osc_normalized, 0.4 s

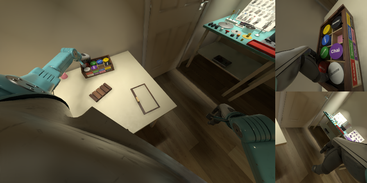R 445 -200 142, 1 0 -100, 99 -10 1, 33, tips 16 14 124, 15 79 125, 6 44 74. L 432 723 58, -8 32 -94, -98 -21 1, 30, tips 15 -16 124, 15 -76 126, 7 -45 63. Base. Head 31 57. Camera 120 36 619, 46 28 -84, 52 -85 0

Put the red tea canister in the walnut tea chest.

[0.000, 0.000, 0.000, 0.000, 0.000, 0.000, 0.32, 0.000, 0.000, 0.000, 0.000, 0.000, 0.000, 0.000, 0.000, 0.000, 0.002, -0.009, 0.028, 0.000, 0.000, 0.000, 0.23, 0.004, 0.025, 0.000, 0.000, -0.036, -0.002, 0.000, 0.000, 0.000, 0.000, 0.000, 0.000, 0.000, 0.000]
